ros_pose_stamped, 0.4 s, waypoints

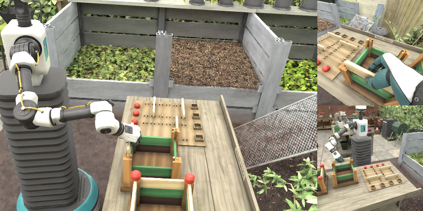R 478 -476 203, 2 50 -87, 100 -3 0, 8, tips 15 35 124, 21 58 126, 4 57 125, -13 54 121, -27 54 109. Base. Camera 394 -1536 1045, 16 83 -53, 99 -15 5
pose: {position: {x: 0.4781, y: -0.4761, z: 0.2029}, orientation: {x: -0.694, y: -0.671, z: -0.187, w: 0.180}}
gripper: {position: 0.0077}
thumb: {thumb_x: 0.0145, thumb_y: 0.0347, thumb_z: 0.1244}
index: {index_x: 0.0210, index_y: 0.0579, index_z: 0.1255}
middle: {middle_x: 0.0038, middle_y: 0.0568, middle_z: 0.1255}
ring: {ring_x: -0.0130, ring_y: 0.0538, ring_z: 0.1214}
little: {little_x: -0.0272, little_y: 0.0540, little_z: 0.1095}
base: {forward: 0.0000, left: 0.0000, turn_left: 0.000}

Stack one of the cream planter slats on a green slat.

pose: {position: {x: 0.4781, y: -0.4761, z: 0.1929}, orientation: {x: -0.698, y: -0.669, z: -0.186, w: 0.177}}
gripper: {position: 0.0000}
thumb: {thumb_x: 0.0129, thumb_y: 0.0468, thumb_z: 0.1204}
index: {index_x: 0.0206, index_y: 0.0502, index_z: 0.1229}
middle: {middle_x: 0.0042, middle_y: 0.0549, middle_z: 0.1238}
ring: {ring_x: -0.0122, ring_y: 0.0513, ring_z: 0.1204}
little: {little_x: -0.0280, little_y: 0.0549, little_z: 0.1094}
base: {forward: 0.0004, left: 0.0007, turn_left: 0.000}
